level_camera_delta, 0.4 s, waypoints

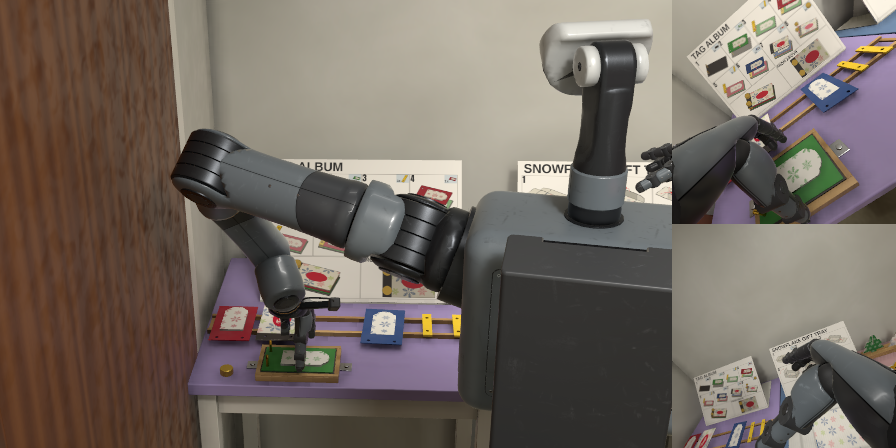R 496 574 1427, -80 50 33, 39 1 92, 96, tips 17 -13 122, 29 106 123, 6 107 125, -18 107 121. L -72 943 1503, 3 100 2, -6 3 -100, 88, tips 17 6 123, 28 -99 125, 6 -99 125, -13 -40 66. Base. Camera 1787, 0 42 91, 100 1 0

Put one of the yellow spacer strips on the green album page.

R500500499 L562474532501500501501t499500500i500500500m500500500r500500500 B500500500
